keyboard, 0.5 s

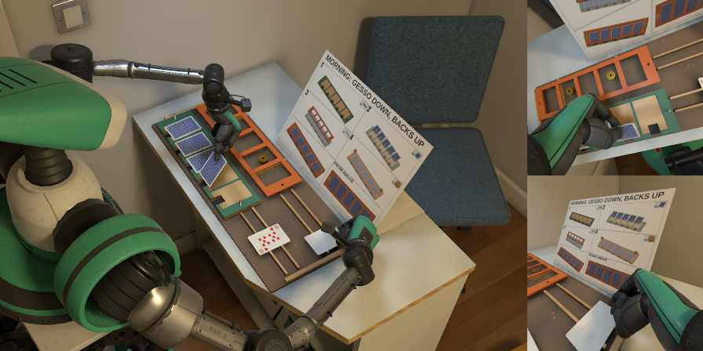R 206 1271 965, -34 76 55, 66 -22 72, 0, tips 21 44 80, 17 48 125, 6 44 74, -10 40 66, -23 39 59. L -102 1226 1169, -33 80 -50, -57 -59 -57, 0, tips 16 -39 124, 18 -49 125, 7 -45 63, -11 -43 56, -22 -42 51. Base. Camera 2099, 1 74 67, 100 -1 0

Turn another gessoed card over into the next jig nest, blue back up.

L> f9 l1
